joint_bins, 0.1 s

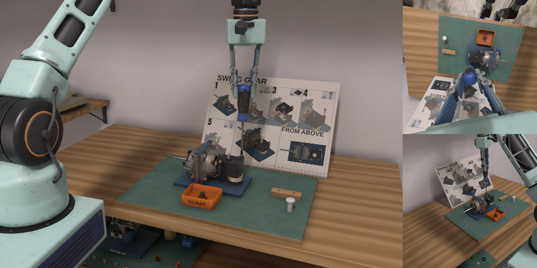R joints 4 42 -41 62 25 84 121, 564 -259 288, -1 -2 -100, -33 94 -1, 31. Torso joints 400. Base. Camera -453 -464 533, 90 29 -34, 30 -95 0

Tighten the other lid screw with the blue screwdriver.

130 129 129 124 126 132 123 0 128 128 128 128
